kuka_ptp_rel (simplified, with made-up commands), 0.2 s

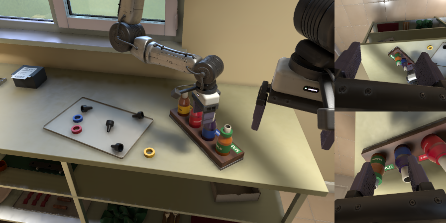R joints 8 15 -80 104 10 -90 -53, 159 16 184, 0 0 -100, -73 -69 0, 57. L joints 54 46 -62 109 67 -98 55, 483 233 457, 0 0 -100, 0 -100 0, 94. Torso joints 692. Base. Camera 849 169 718, -74 -31 -60, -40 92 2

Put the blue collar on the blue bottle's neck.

R: PTP_REL {A1 -2.44, A2 6.29, A3 3.45, A4 2.48, A5 0.03, A6 3.66, A7 4.45}
L: PTP_REL {A1 0.01, A2 -0.05, A3 0.00, A4 -0.03, A5 -0.01, A6 0.01, A7 0.01}
